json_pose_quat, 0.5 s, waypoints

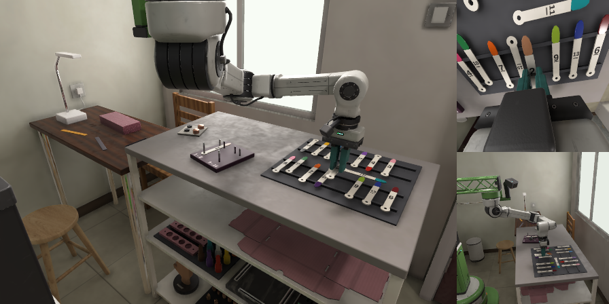R 687 -206 917, 0 0 -100, -2 -100 0, 15. Base. Camera -81 -412 1321, 71 56 -44, 61 -79 -1
{"arm": {"position": [0.687, -0.206, 0.917], "rotation": [0.001, 1.000, -0.011, 0.002], "gripper": 0.015}, "base": [0.000, 0.000, 0.000]}

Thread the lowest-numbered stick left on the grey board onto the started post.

{"arm": {"position": [0.676, -0.089, 0.942], "rotation": [0.000, 1.000, -0.008, 0.000], "gripper": 0.009}}
